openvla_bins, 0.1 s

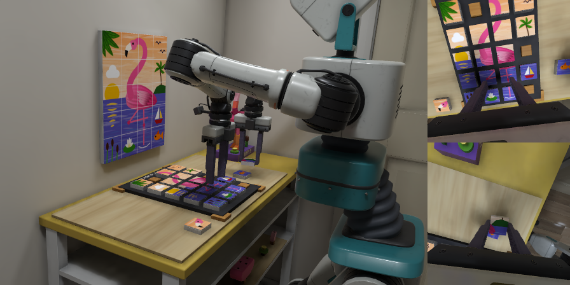R 132 64 1407, -6 97 24, 94 13 -31, 48. L 6 105 1181, -7 97 25, 48 -19 86, 64. Base. Camera 455, 6 -97 -24

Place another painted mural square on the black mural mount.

122 126 123 129 114 125 91 127 129 118 128 128 128 128 128 128 128
